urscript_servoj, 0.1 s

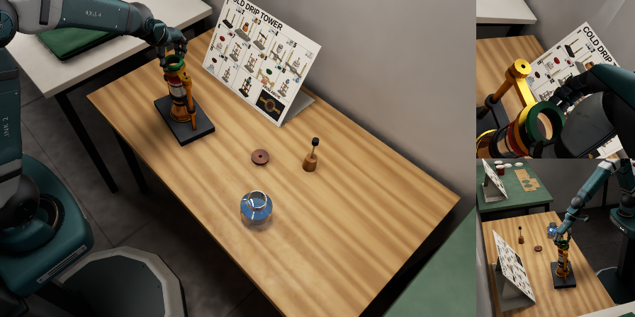R joints -18 20 108 15 0, 597 187 260, 0 0 -100, 95 31 0, 53, tips 16 13 124, 23 80 125, 6 81 125. Torso joints 588. Base. Camera 155 -549 966, 39 41 -82, 72 -69 0
servoj([-0.3084, 0.3540, 1.8774, 0.2659, -0.0024])
rq_move(115)
set_thumb([0.016, 0.013, 0.124])
set_index([0.023, 0.080, 0.125])
set_middle([0.006, 0.081, 0.125])
set_torso([0.588])
set_base([0.000, 0.000, 0.0000])

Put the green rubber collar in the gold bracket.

servoj([-0.3090, 0.3650, 1.8847, 0.2469, -0.0019])
rq_move(154)
set_thumb([0.017, 0.027, 0.123])
set_index([0.022, 0.073, 0.124])
set_middle([0.006, 0.075, 0.123])
set_base([0.000, 0.000, 0.0004])
